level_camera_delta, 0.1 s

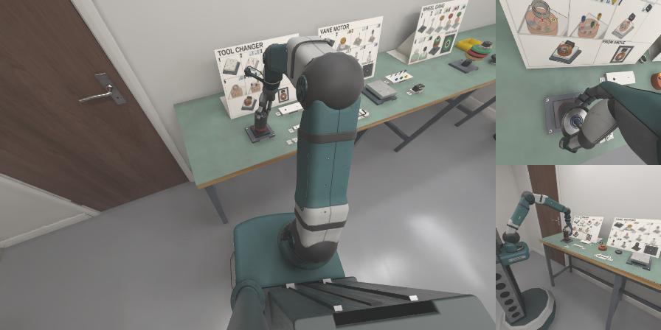R 59 522 572, -27 80 -53, 36 59 72, 69, tips 14 5 124, 24 88 126, 6 90 125. Base. Camera 1483, 0 85 52, 100 0 0

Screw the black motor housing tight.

R502501500499558500486t504528498i499488500m500487498 B500500500
